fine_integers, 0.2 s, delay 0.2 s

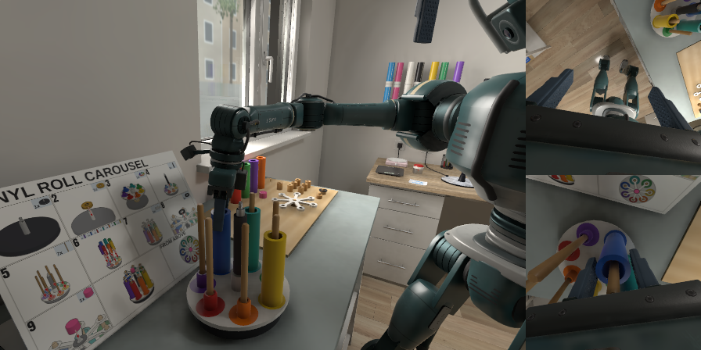R 604 -196 161, 10 -3 -99, -34 -94 -1, 47. L 401 115 503, 0 0 -100, 0 -100 0, 110. Base. Camera 699 343 426, -31 -91 -29, -95 32 4
60440,-19624,16123,30797,-5344,1571,4668,40050,11451,50265,31414,19,9,11000,0,0,0

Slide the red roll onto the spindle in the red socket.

60455,-19630,16089,30800,-5348,1572,5251,40063,11451,50270,31413,19,7,11000,-10,10,0
